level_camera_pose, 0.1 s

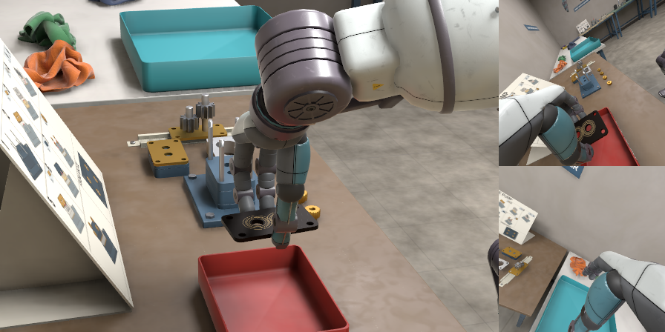R 58 140 1794, 0 100 0, -99 0 -13, 119, tips 21 -14 152, 30 130 154, 6 130 155. L 27 445 865, -2 100 3, 35 4 -94, 54, tips 21 -20 153, 34 -94 155, 9 -94 155. Camera 585, 0 40 92, 100 -1 0
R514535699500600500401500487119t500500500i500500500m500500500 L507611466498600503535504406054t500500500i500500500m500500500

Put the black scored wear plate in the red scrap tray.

L507618466500600502525502403039t502473495i499514498m500513497
